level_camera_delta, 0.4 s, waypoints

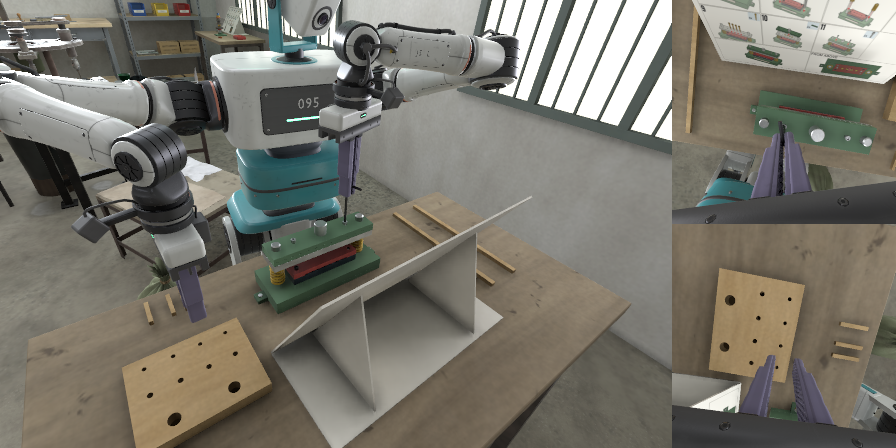R -211 431 371, -1 100 0, -59 0 81, 25. L 35 335 600, 0 100 -1, -61 -1 -79, 4. Base. Camera 539, 2 58 82, 100 -4 0

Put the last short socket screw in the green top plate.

R501500500500500500500 L500502500500609499496 B500500500
